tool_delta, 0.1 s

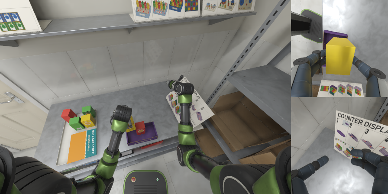R 234 595 583, 31 76 57, 80 12 -59, 48, tips 0 -33 130, 12 32 131, -12 33 131. L -120 671 336, 5 100 2, -31 0 95, 52, tips 0 34 145, 12 -35 147, -12 -35 147. Base. Head 0 50. Camera 1748, 0 77 64, 100 0 0

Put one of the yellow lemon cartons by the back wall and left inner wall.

R500500500t500499500i500500500m500500500 L492496501500506510485t500485497i500512498m500512498 B500500500
